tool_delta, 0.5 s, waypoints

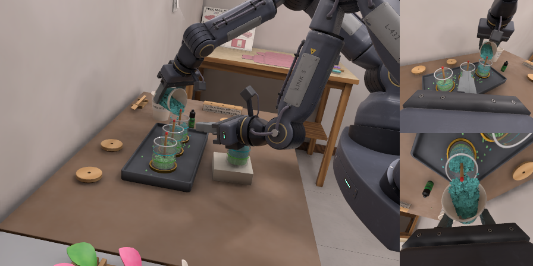R -59 338 1047, -34 86 38, -75 0 -66, 54. L 46 336 841, -76 27 60, 62 1 78, 0. Base. Camera 462, 5 39 92, 99 -12 0

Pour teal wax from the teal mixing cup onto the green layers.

R493520489500519500497 L500500500 B500500500
